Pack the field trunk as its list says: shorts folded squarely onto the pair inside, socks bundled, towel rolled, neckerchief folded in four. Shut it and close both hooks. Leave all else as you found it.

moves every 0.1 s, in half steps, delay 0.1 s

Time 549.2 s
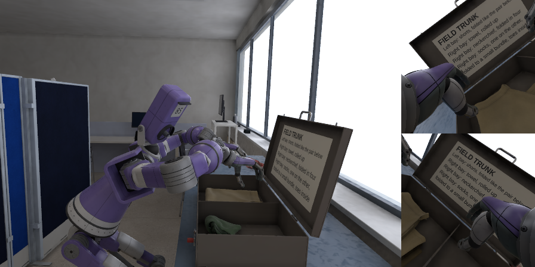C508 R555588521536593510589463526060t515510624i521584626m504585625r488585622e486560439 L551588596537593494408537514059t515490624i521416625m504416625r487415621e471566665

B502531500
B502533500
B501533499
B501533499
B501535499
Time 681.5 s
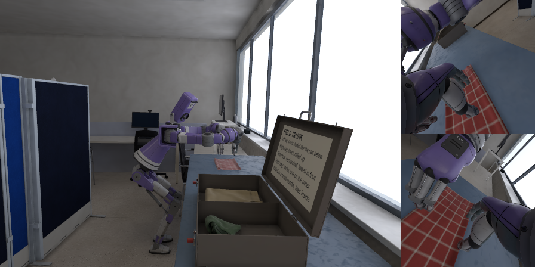C508 R574616806500600499501501600060t515509625i521584626m504583626r488584622e516579747 L543616815500600500497500600059t515491625i521416626m504417626r488416622e512579904

R490508469496514500500t500504500i500496500 L522508534504486500500t500496500i500504500
R489510463496518500500t500504500 L527512540504482502500
R487510461496518502500t500504500i500498500m500498500 L531512544504480502500t500497500m500502500
R487510457496520502500t500501500i500499500m500500499 L531512546504480500500t500499500i500501500m500501500
R487510459496520502500 L529510546506480500500t500497500i500503500
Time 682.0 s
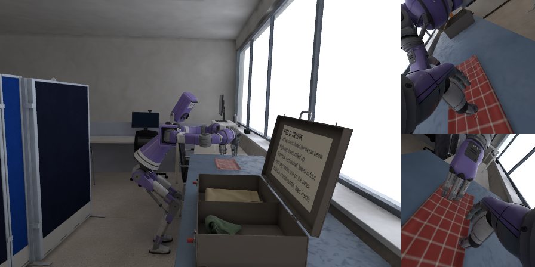C508 R571618797499600496515504599050t515514625i521579626m504579626r488580622e511579737 L549618825499600503483496598050t515486625i521420626m504421626r488420622e510579908

R487512457496520502500m500501500 L531510546506480500500t500500499i500501500m500499500
R487512457494520502500 L531510546504480502500
R487512459494520502500 L531510546504480500500t500501500
R489512463496518502500 L529512544506480500500e491492513
R490516465496518502500 L527516540504482500500
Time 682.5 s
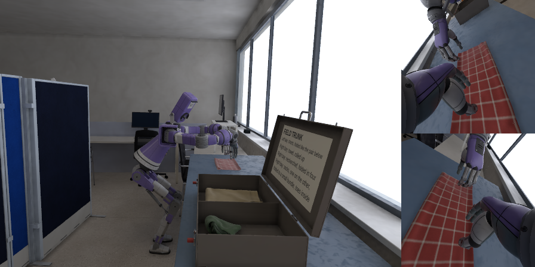C508 R568621786497600492533509594050t515514625i521579626m504580625r488580622e505579726 L557621837497600507465492593050t515486624i521421626m504420626r488420622e506580913

R490522465496514500500 L525522536504484500500
R494534473498508500500 L522536528
R497544480e489512487 L521542520
R499544486 L517544515
R501538490 L511540511500500500500
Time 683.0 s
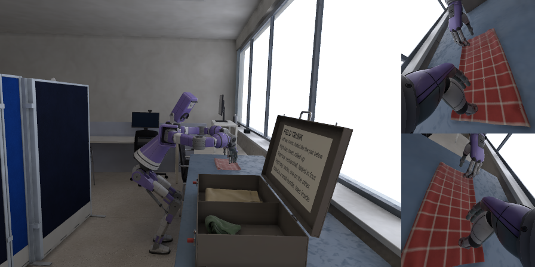C508 R566630779495599490541511591050t515514625i521579626m504579625r488580622e500581721 L564629845496599509457490590050t515486624i521421626m504420626r488420622e505582915

R500528494 L508528507
R500520496 L506520502
R500510498 L502508500
L500504500
hold
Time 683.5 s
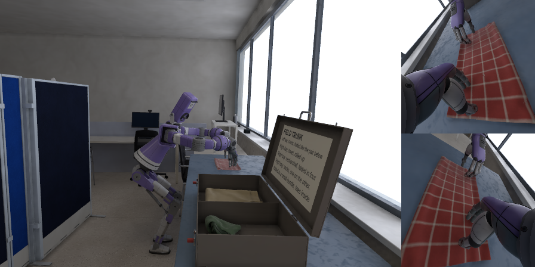C508 R566635778496599490541511591050t515514625i521579626m504579625r488580622e499584720 L565635846496599509457490590050t515486624i521421626m504420626r488420622e505585915

hold
R498492500 L498492500
R494486500 L494486500
R486484501 L486484501e495486508
R480488501 L480488501e491486513
R474494500 L474494500
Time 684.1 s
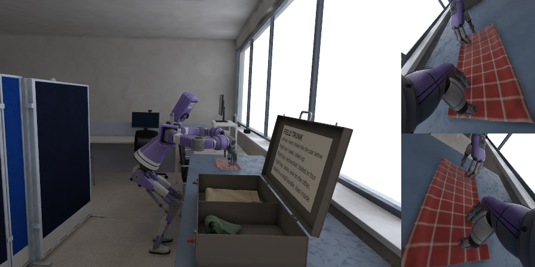C508 R565633778496599490541511591050t515514625i521579626m504579625r488580622e498583719 L564633846496599509457490590050t515486624i521421626m504420626r488420622e505584916

R468502500 L468500500
R470506500 L470506498
R472512500 L474512498
R482514499 L482516501
R490514499 L488514501
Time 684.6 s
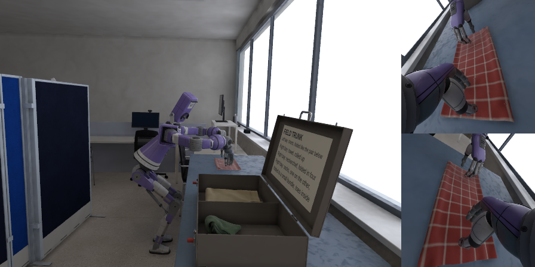C508 R557633778496599490541511591050t515514625i521579626m504579625r488580622e494583715 L556633846496599509457490590050t515486624i521421626m504420626r488420622e501584920

R496512500 L496510500
R498508500 L498508500
L500504500
hold
hold
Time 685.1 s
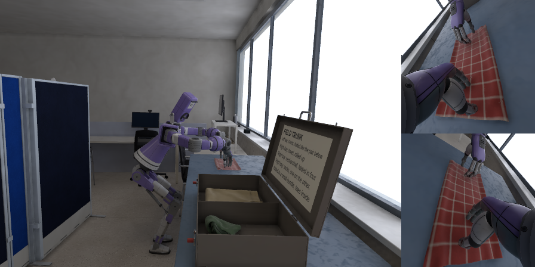C508 R556636778496599490541511591050t515514625i521579626m504579625r488580622e493584714 L555636846496599509457490590050t515486624i521421626m504420626r488420622e501585921

R500500500
R500502500 L500502500
R500504500 L500504500
R500504500 L500506500
L500504500
R500504500 L500506500
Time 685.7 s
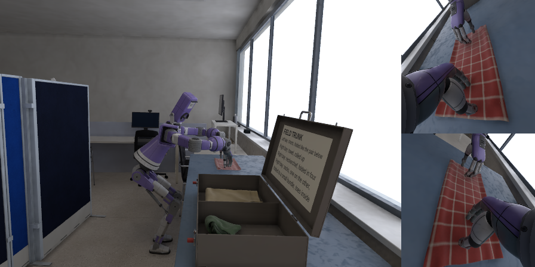C508 R556636777496599490541511591050t515514625i521579626m504579625r488580622e493584714 L555636846496600509457490590049t515486624i521421626m504421625r488420622e501585921

Li500499500
R500504500
R502506498
L502504502i500498500
R504504498i500501500 L506504500
R508504499 L508504501
R512504501 L510504501
R512504501 L512504501502498500500
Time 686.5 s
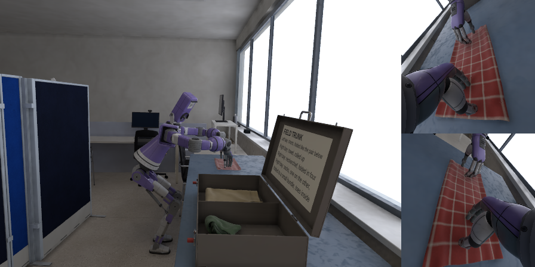C508 R557637777496599491541510591050t515514625i521579625m504579625r488580622e493585714 L556636846496600509457490590049t515486624i521421625m504421625r488420622e501585920

R512504499m499501500 L514506501
R514504499 L514504501m501499500
R514504499 L514504503i500498500
R510504501 L512506503
R508504499 L508504501
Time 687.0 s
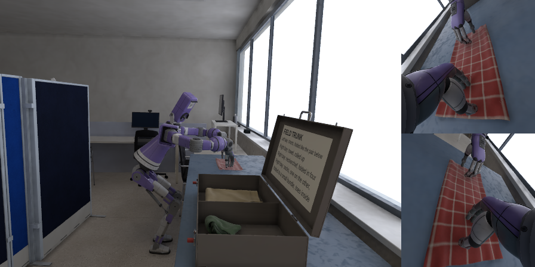C508 R560637778496599491541510591050t515514625i521579625m504579625r488580622e495585716 L559636846496600509456490589050t515486624i521421625m505421625r488420622e502586919

R508504499i500502500 L508504501m499499500
Rm500501501
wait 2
Rm501501501
hold
R502500500t500498499i501504500m500504500r500503500 L502500502t500503500i499496501m500497501r500498500
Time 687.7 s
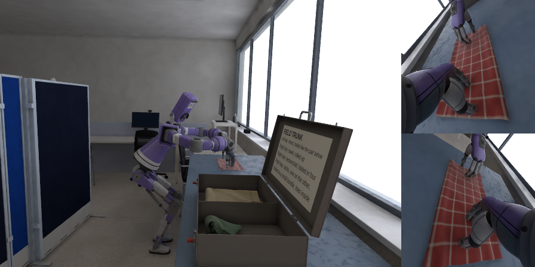C508 R561636778496599491541510591050t515514625i521580625m504579625r488580622e496585717 L560636846496600509456490589050t515486625i521421625m504420625r488420622e503586918

R500490500t500498500m500505500 L502490502
R498478500i500502500m500505500r500502500 L500478502i500496500m500497500
R496464496m500501500 L496466502t500501500i500499500m500500499
R492464493500506500500t500495500i499504500m500504500r500505500 L492466503500494500500t500506500i501495500m500495500r500494500
R490478493500516498500t500492500i500506500m500506500r500508500 L490476505500484500500t500507500i500494500m500493500r500492500
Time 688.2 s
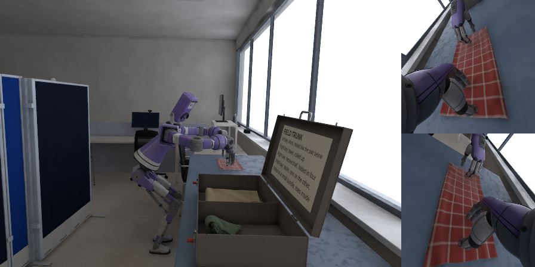C508 R561631777496599490541511591057t515512625i521583625m504584625r488582622e496584717 L560631847496599509456490589057t515488625i521416626m504417625r488418622e503584918

R493490491502526498500t500493500 L490490505498474498500m500494500
R492496493502530498500i500503500r500503500 L490496503498470498500
R491498491502532498500 L490498505498470498500
R489498491502532498500 L490498505498468498500t500501500
R487496489502532498500 L487496507498468498500e487490515
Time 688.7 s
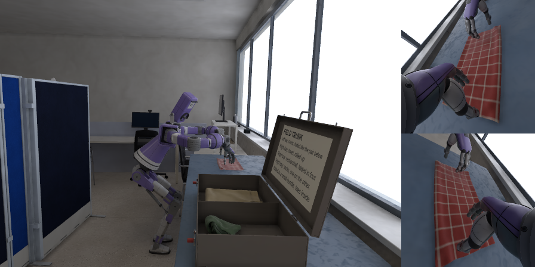C508 R558629775495600493563509578070t515504625i521589625m504590625r488590622e491582712 L557629848495600507435492576069t515495625i521411626m504411625r487410622e500582922

R487496489502532498500e477488482 L485496507498468498500e487488513
R487498489502532498500 L485498507498468498500
R487498489502532496500 L485498507498468498500
R487498489500532498500 L485498507498468498500
R487496489500532498500 L485498507498468498500
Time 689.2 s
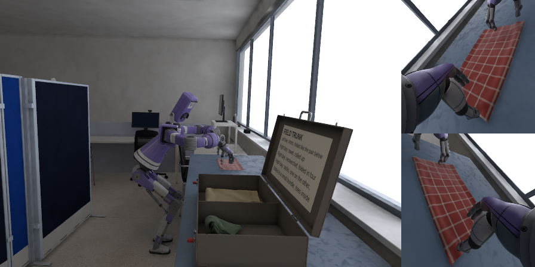C508 R555628772496600496583505556070t515504625i521589625m504590625r488590622e485580708 L553628850496600504416494554070t515496625i521411626m504411625r487410622e496581926

R487496489502532498500 L485498507498470498500
R487498487502532498500 L485498507500468498500
R487498489502530498500 L488498505500468498500
R487498489502532498500 L488498505498470498500
R489498491500532498500 L488498505498470498500e504496496
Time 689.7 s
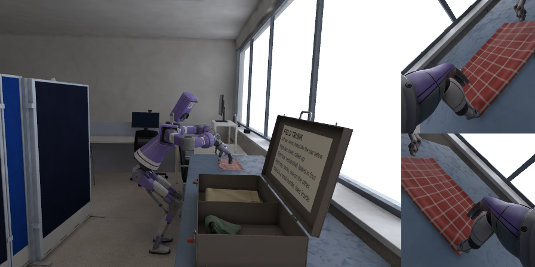C508 R551627769497600498596503529070t515504625i521589625m504590625r488590622e481580705 L550628851497600502404497527070t515496625i521411626m504411625r487410622e495581926

R490500493500532498500 L490500505498468498500e506494494
R490502493502530498500 L490502505500470498500
R489508491502526498500 L488506505500474498500
R489518491500518498500 L488518505500482500500
R492528493 L492530503500492500500
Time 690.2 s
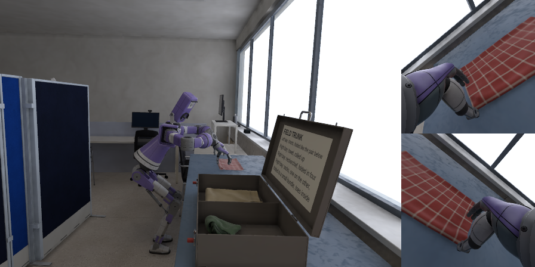C508 R549628767499600500600501503070t515504625i521589625m504590625r488590622e480581705 L547628853500600500400500501070t515496625i521411626m504411625r487410622e497581925

R496532498 L496532502
R500526500 L500524500
R500514500 L500514500
R500506500 L500506500
hold
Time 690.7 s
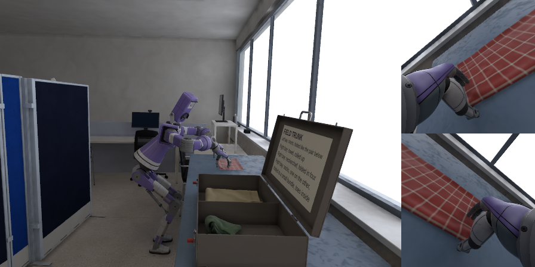C508 R548634766499600500600501501070t515504625i521589625m504590625r488590622e479583705 L546634853499600500400499499070t515496625i521411626m504411625r487410622e496584925

hold
hold
R500508500 L500510500
R498518502i500499500r500499500e502496500 L500518500t500499500i500501500m500501500r500501500
R500518502500502500500t500505500i500497500m500499500e502500500 L500518498500500498500t500496500
R502508500500502498500t500502500m500498500r500498500 L502508498t500498500m500502500r500502500
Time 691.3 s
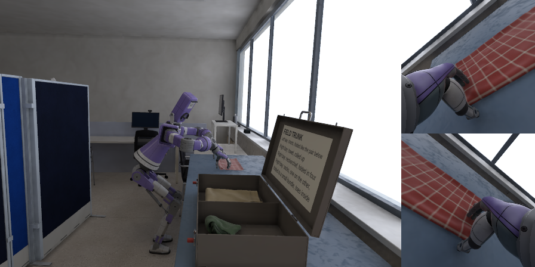C508 R548637767500600500600500501070t515504625i521589625m504590625r488589622e479583705 L546637853499600500400499499069t515495624i521411626m504411625r487411622e496586925

R504504500t500502500m500499500r500494500 L502504500m500501500r500505500
R504502500t500506500i500496500m500497500r500493500 L504504500t500495500i500503500m500502500r500506500
R506502500t500503500i500498500m500496500r500498500 L504502500t500497500i500504500m500503500r500503500
Rt500503500i500497500m500499500r500497500 L506502500t500496500m500505501r500502500
R504500500i500498500m500498500r500499500 L506502500t500498500i500504500
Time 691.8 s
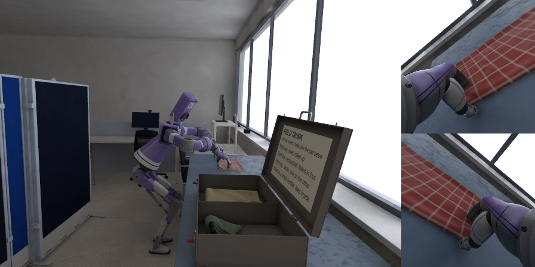C508 R549637767501600500600499500059t515510625i521584625m504586625r488584622e479584705 L547637853501600500400501499061t515490625i521414626m504414625r488416622e496586925

R506500500t500503500i500496500m500495500r500497500 L504502500i501500500m500500501r500503500
Rt500503500 L504502500t500493500i500503500m500501500r500504500
R506502500t500504500i500496500m500495500r500496500 L506502500t500496500i500504500m500505500r500504500
R506502500t500501500i500499500m500499500r500495500 L506502500t500496500r500503500
R506500500t500506499i500496500m500498500r500495500 L504502500t500497500i500505500m500505500r500504500
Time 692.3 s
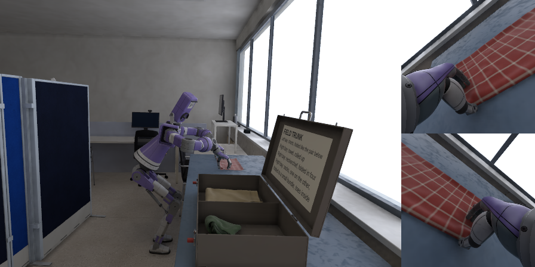C508 R550637767500600500600500500051t515514625i521579625m504580625r488579622e480584705 L548637853501600500400501499050t515485625i521419626m504420625r488420622e497586925

R504500498t501511499i500493500m500497500r500496500 L504502500i500505500
R506500498t501513498i500492499m500496500r500497500 L504502498t500496500i500502500m500501500r500505500
Rt501511499i500492499m500495500r500496500 L504502498t500491499i500505499m500503500r500505500
R506500500t500509499i500493499m500494500r500494500 L504502500t501487498i500507499m500504500
Rt500506499i500494499 L506502500t501488498i500508499m500505500r500504500
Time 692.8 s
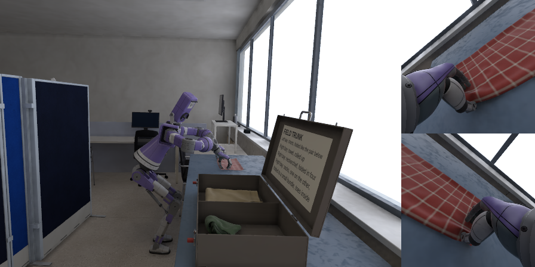C508 R551637767500600500600500500030t516527623i521570624m504575625r488573622e481584706 L550637853501600500400501499038t515478624i521425625m504425625r488427622e497586924

R504500500t500506499i500495500m500495500r500495500 L506502500t500491498i500507499m500505499r500504500
R504500500t500505499i500496500m500495499r500495500 L504502500t500494498i500506499m500505499r500505500
R506500500t500504499i500496500 L504502500t500495499m500504500r500504500
Rt500502500m500497500r500496500 Li500503500m500503500r500503500
Rt499498501i500499500r500497500 Li500503500m500503500r500503500
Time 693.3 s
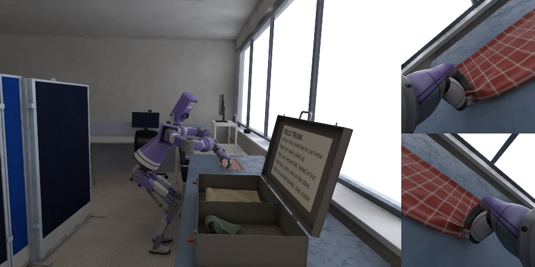C508 R553637767500600500600500500015t516535622i521562624m504568624r488565622e482584706 L551637853500600500400500499017t516465622i521434624m504432624r488433622e497586924

Rt499496502i500501501r500497500 L500500500t500501501i500501501
Rr500497500 Lt499503502m500501501r500503500
Rt500497501m500499500
Rr500498500 Lt499503501m500501501r500503500
Lr500503500
Rt500499500
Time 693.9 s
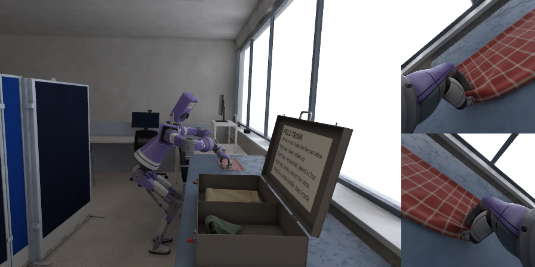C508 R553637767500600500600500500019t516531624i521563625m504566625r488561622e482584706 L551637853501600500400501499017t515467624i521436625m504435625r488437622e497586924

hold
hold
R502500500t500504499i500498499m500498500 L502502500t500496500i500502500m500502500
R504500500500498500500t500508498i500495499m500497500 L504500500t501492498i500504499m500503499
Rt501511497i500494498m500496499 Lt501490497i500505498m500503499
Rr500499500 Lt501491498i500505499m500503500r500502500
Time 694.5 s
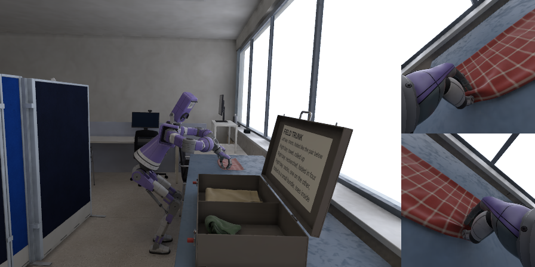C508 R553637767500600500600500501012t516535623i521560624m504564625r488560622e482584706 L551637853500600500400500499011t516464623i521438624m504437624r488440622e498586924

R500498500i500497500r500498500
Rm500499500 Lm500502500
Ri500499500m500499500 Lt500496499i500504499m500503499r500502500
Rt500502500i500498499m500498500r500499500 L500498500m500503499r500502500
Li500504499
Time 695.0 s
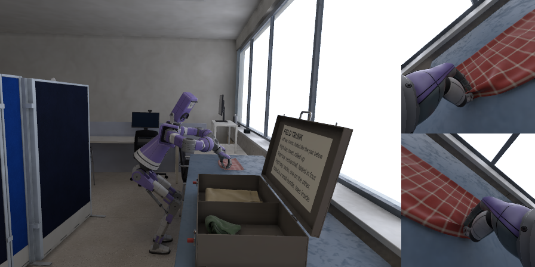C508 R553637767500600500600500501002t516541621i521556624m504561624r488558622e482584706 L551637853500600500400500499002t516458622i521442624m504440624r488442622e498586924

R500498500t500502500r500499500 Lt500497499m500502500r500502500
Rt500502500i500498500m500499500r500499500 Lm500502500
R500492500t500503500m500499500r500499500 L500492500t500496499
R500484500r500499500 L500484500i500504499m500502499
R502474500t500503499i500497499m500498500r500498500 L502474500e502480502
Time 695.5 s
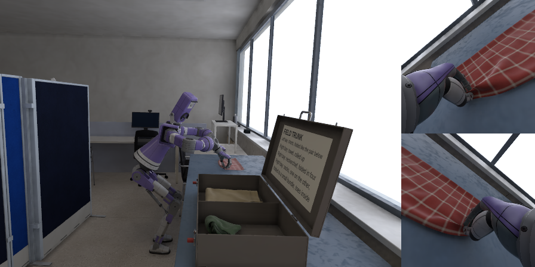C508 R553636767500600500600500501000t516542622i521556624m504559624r488557622e482584706 L551636853500600500400500499000t517458622i521442624m504442624r488445622e498586924

R504468500t500504499i500496499 L504466500t500496498m500502499r500501500
R504464500m500498500r500498500 L506464500m500502500
R506466500 L506466500t499495498
R506470500i499495499m500498500r500498500 L506470498
R506476500t500505499e504486502 L506476498
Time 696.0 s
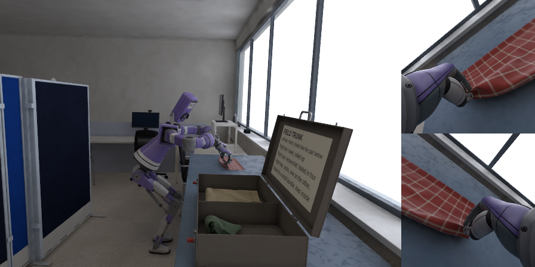C508 R554627767500600500600500501000t516542622i521555624m504558624r488554622e482581706 L553627853501600500400501499000t517458622i521443624m504443625r488445622e498581924

R504486500t500505498m500498499 L504486500i499504499m500502499
Rt500506498i500495498m500497499r500499500
Ri500494498
hold
Rt500507498 Lr500501500
Rr500499500
hold
R502496500m500497499 L502494500
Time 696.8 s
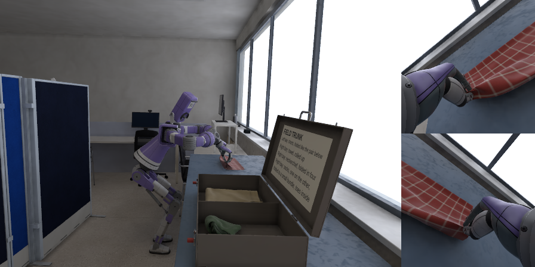C508 R555625767500600500600500501000t516542623i521554625m504556624r488552622e483580707 L553625853500600500400500499000t516458622i520443624m504443624r488446622e499580923

R506488500 L506488500
R512478501t501506498i500495499r500499500 L512478499
R516470499t500494502i500502501m500503502 L518472499
R512476499t500498502i500497501m500498502r500498500 L514476499
Rt500499502r499500500
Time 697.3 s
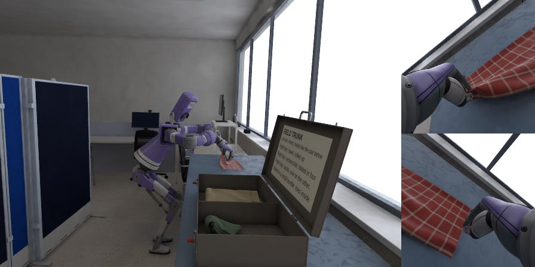C508 R557621767500600500600500501000t515543623i521554625m504554624r488551622e484578708 L556621853500600500400500499000t516458622i520443624m504443624r488446622e499578922

Rt500502501m500495500 L502496500
Rt501505499i500495498m500498499r500501500
Rt501510497i500493498m500498499
R500500500t501508497i500494498
Rt501505499i499496499m500499500
